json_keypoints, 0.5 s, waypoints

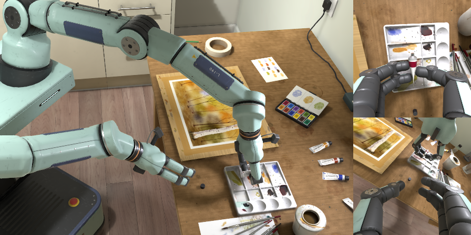R 684 141 111, 51 53 -68, 85 -40 33, 36, tips 0 -29 177, 15 31 178, -15 27 179. L 853 296 40, 21 2 -98, 63 -76 12, 7, tips 0 18 158, 15 -14 160, -15 -11 159. Camera 1010 -500 1077, -33 61 -72, 85 52 4
{"right": {"points": [622.1, 77.1, 191.7, 659.7, 152.0, 101.4, 707.4, 129.4, 119.8], "thumb": [0.0, -29.2, 176.9], "index": [15.2, 31.0, 178.0], "middle": [-15.2, 27.3, 178.6]}, "left": {"points": [828.5, 293.7, 157.5, 861.8, 285.4, 41.7, 844.5, 306.3, 38.5], "thumb": [0.0, 17.5, 158.4], "index": [15.2, -13.7, 160.4], "middle": [-15.2, -10.8, 159.4]}}

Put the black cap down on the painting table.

{"right": {"points": [576.4, 27.8, 234.3, 621.5, 110.1, 154.7, 666.2, 86.6, 174.3], "thumb": [0.0, -29.5, 176.1], "index": [15.2, 28.0, 178.0], "middle": [-15.2, 27.4, 178.6]}, "left": {"points": [828.8, 293.4, 138.2, 860.2, 288.0, 22.1, 847.6, 303.3, 19.6], "thumb": [0.0, 13.1, 156.1], "index": [15.2, -9.4, 158.1], "middle": [-15.2, -7.5, 157.9]}}
